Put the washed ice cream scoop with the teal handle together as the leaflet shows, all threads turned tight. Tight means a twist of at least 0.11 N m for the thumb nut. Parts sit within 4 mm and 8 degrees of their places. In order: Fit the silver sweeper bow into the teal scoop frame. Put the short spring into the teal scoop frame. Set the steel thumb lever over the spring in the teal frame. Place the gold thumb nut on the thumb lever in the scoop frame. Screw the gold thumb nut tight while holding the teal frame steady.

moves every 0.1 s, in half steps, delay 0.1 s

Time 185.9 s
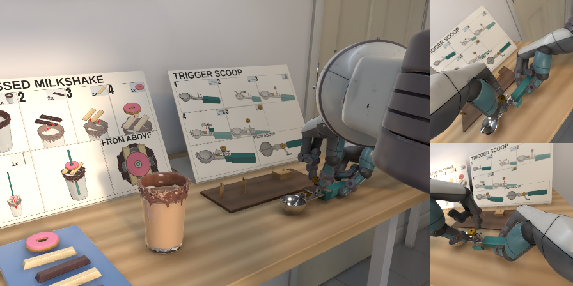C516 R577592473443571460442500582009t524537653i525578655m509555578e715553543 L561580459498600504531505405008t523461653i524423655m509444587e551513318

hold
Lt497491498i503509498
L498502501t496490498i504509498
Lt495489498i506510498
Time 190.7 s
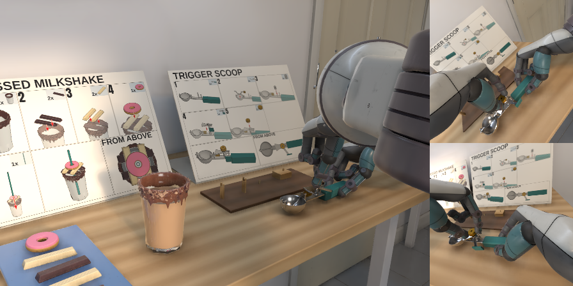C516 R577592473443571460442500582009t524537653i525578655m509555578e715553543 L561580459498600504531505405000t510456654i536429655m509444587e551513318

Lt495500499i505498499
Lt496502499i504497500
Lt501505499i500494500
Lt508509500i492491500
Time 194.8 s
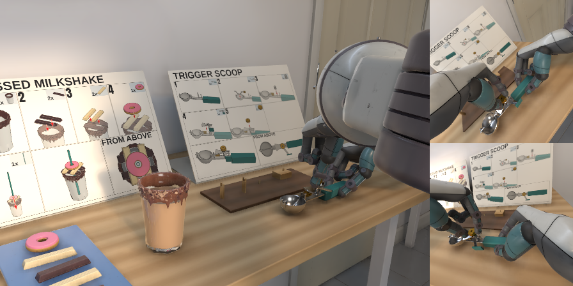C516 R577592473443571460442500582009t524537653i525578655m509555578e715553543 L561580459498600504531505405000t507454654i538430655m509444587e551513318

Lt502506500i498493500
Lt510509500i490491500
Lt516509500i485492500
Lt515505499i487496500
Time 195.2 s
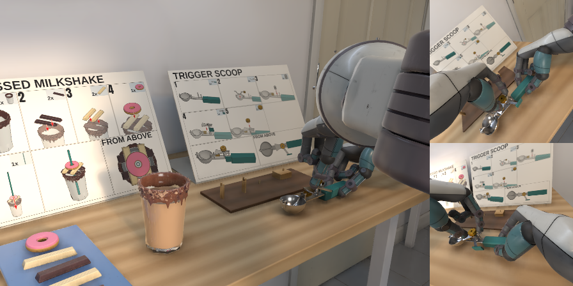C516 R577592473443571460442500582009t524537653i525578655m509555578e715553543 L561580459498600504531505405005t508459654i536423655m509444587e551513318

Lt510499499i493502500
Lt504493499i498507499
Lt502490498i501511498
Lt498491498i501510498
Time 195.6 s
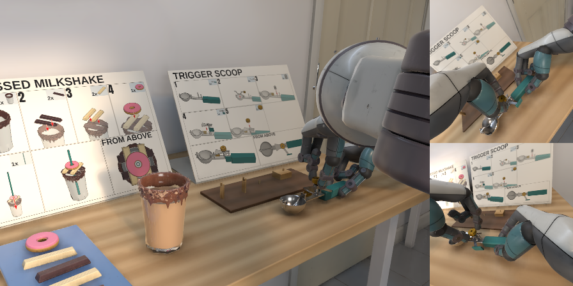C516 R577592473443571460442500582009t524537653i525578655m509555578e715553543 L561580459498600504531505405008t523462653i524422655m509444587e551513318

hold
Lt497491498i503509498
Lt496491498i504509497
Lt495489498i506510497
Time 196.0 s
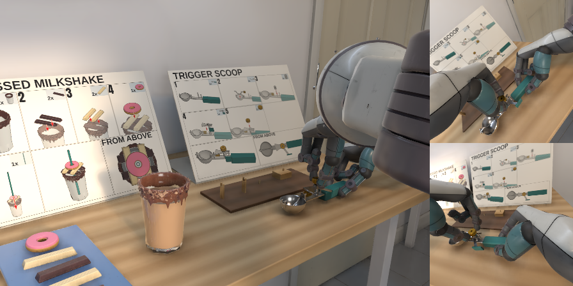C516 R577592473443571460442500582009t524537653i525578655m509555578e715553543 L561580459498600504531505405006t521460653i524423655m509444587e551513319

Lt495488498i506510497
Lt495487499i505511498
Lt497487499i504512498
Lt499487499
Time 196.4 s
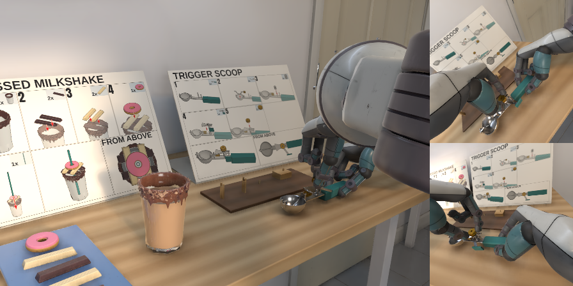C516 R577592473443571460442500582009t524537653i525578655m509555578e715553543 L561580459498600504531505405002t513458653i533426655m509444587e551513318

Lt496496500i503502500
Lt495500499i504499500
Lt495501499i504497500
Lt499504499i501495500
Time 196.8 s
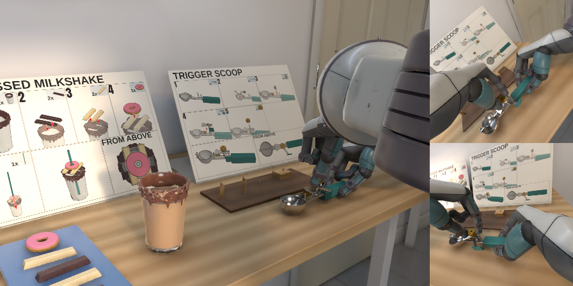C516 R577592473443571460442500582009t524537653i525578655m509555578e715553543 L561580459498600504531505405000t506455654i539429655m509444587e551513318

Lt507508500i494492500
Lt514510500i486491500
Lt517508500i485493500
Lt512502500i490499500
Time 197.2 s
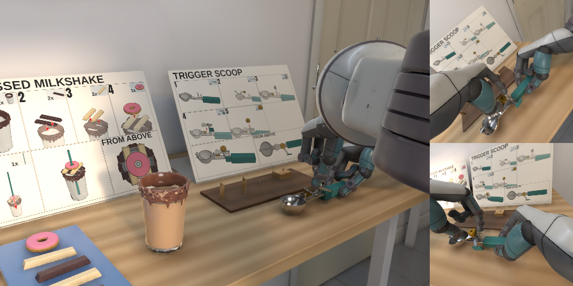C516 R577592473443571460442500582009t524537653i525578655m509555578e715553543 L561580459498600504531505405008t511461653i534421655m509444587e551513318

Lt506495499i496505499
Lt502490498i500510498
Lt501489498i501511498
Lt498491498
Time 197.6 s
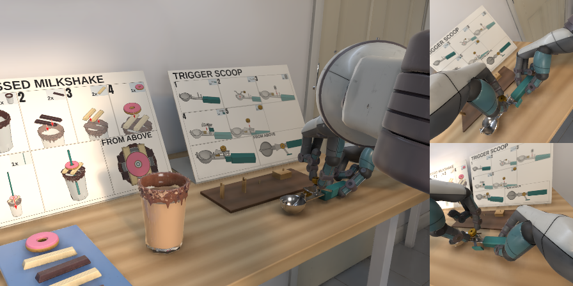C516 R577592473443571460442500582009t524537653i525578655m509555578e715553543 L561580459498600504531505405007t523461653i524423655m509444587e551513318

L498502501t497491498i502509498
Lt496491498i504509498
Lt495490498i505510497
Lt495489498i506510497
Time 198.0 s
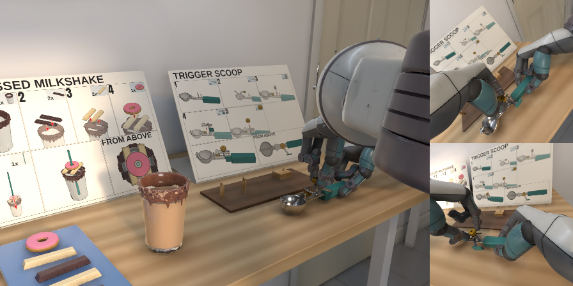C516 R577592473443571460442500582009t524537653i525578655m509555578e715553543 L561580459498600504531505405006t520460653i526423655m509444587e551513318

L498502501499500498500t495488498i505511497
Lt496487499i504512498
L497502502t498487499i503512498
Lt500488499
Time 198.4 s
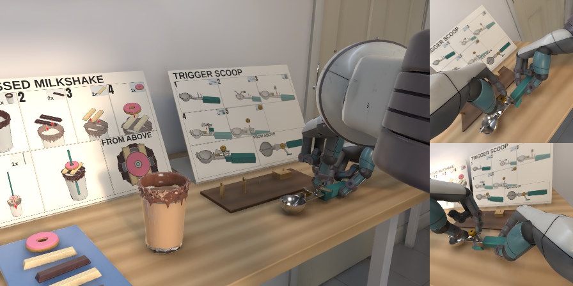C516 R577592473443571460442500582009t524537653i525578655m509555578e715553543 L561580459499600504531504405000t510456654i535429655m509444587e551513319

Lt496498500i504500500
Lt495501500i505497500
Lt497503500i503495500
L498504501t503507500i497493500
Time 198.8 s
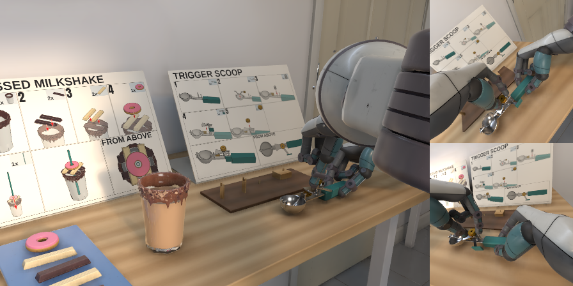C516 R577592473443571460442500582009t524537653i525578655m509555578e715553543 L561580459499600504531504405000t505455654i540429655m509444587e551513319

Lt512509500i489491500
Lt516509499i484492500
Lt514505499i487496500
Lt508498499i493503500
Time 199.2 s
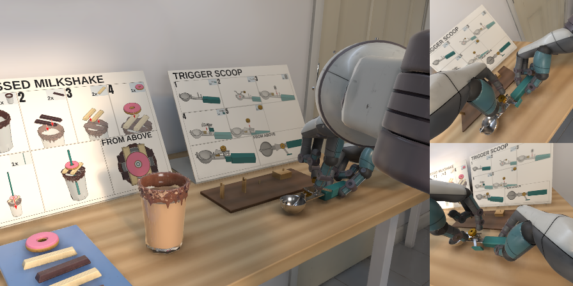C516 R577592473443571460442500582009t524537653i525578655m509555578e715553543 L561580459499600504531504405012t520464653i525418655m509444587e551513319

Lt503492499i499509499
Lt501489498i501512498
Lt499491499i502510498
Lt498492498
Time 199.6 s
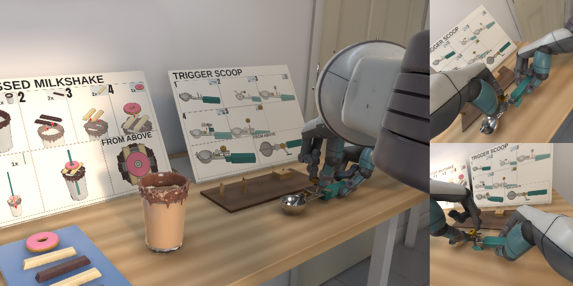C516 R577592473443571460442500582009t524537653i525578655m509555578e715553543 L561580459499600504531504405006t523460653i523423655m509444587e551513319

Lt496491498i503509497
Lt495491498i504510497
Lt495490498i506510497
Lt495488499i506511498
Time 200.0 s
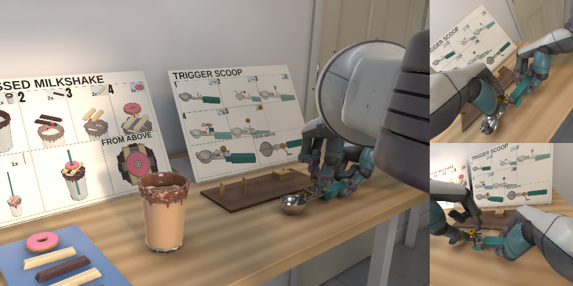C516 R577592473443571460442500582009t524537653i525578655m509555578e715553543 L561580459499600504531504405005t518460653i527424655m509444587e551513319

Lt496487499i505512498
Lt498487499i503512498
Lt500488498
Lt496498499i503502499
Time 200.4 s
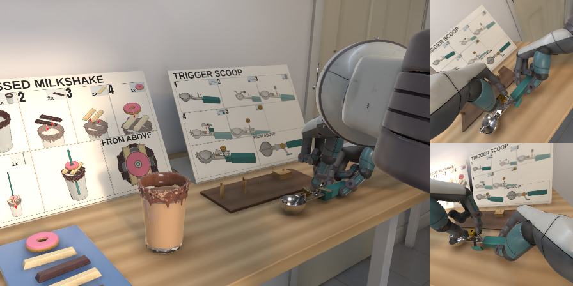C516 R577592473443571460442500582009t524537653i525578655m509555578e715553543 L561580459499600504531504405000t509455654i535429655m509444587e551513319

Lt495501500i505499500
Li505497500
Lt501505500i500494500
Lt509508500i492491500
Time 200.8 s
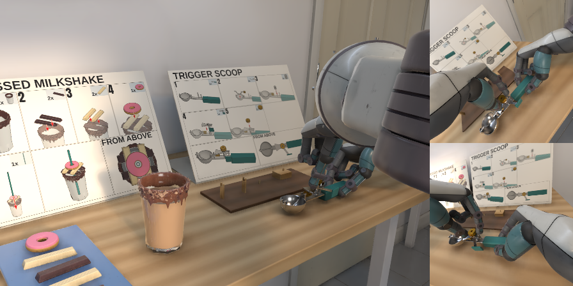C516 R577592473443571460442500582009t524537653i525578655m509555578e715553543 L561580459499600504531504405000t504456654i540428655m509444587e551513319

Lt515509500i485491500
Lt516507499i486494500
Lt511501499i491500500
Lt505494499i497507499
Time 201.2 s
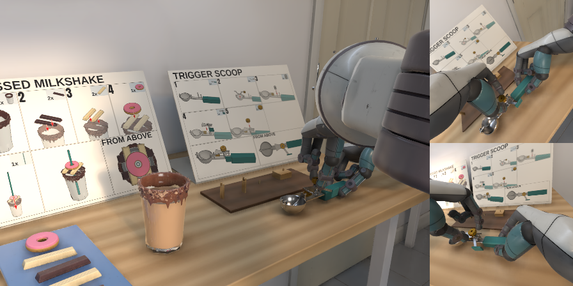C516 R577592473443571460442500582009t524537653i525578655m509555578e715553543 L561580459499600504531504405012t521464653i525418655m509444587e551513319

Lt501490498i500511498
Lt498490498i501511498
hold
Lt497492498i502509498
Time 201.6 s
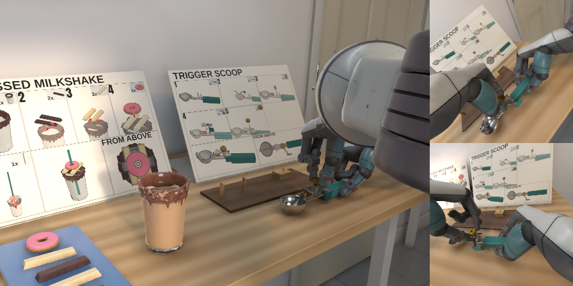C516 R577592473443571460442500582009t524537653i525578655m509555578e715553543 L561580459499600504531504405006t522460653i523423655m509444587e551513319

Lt496491498i504509497
Lt495490498i506510497
Lt495489499i507511498
Lt495488499i505511498
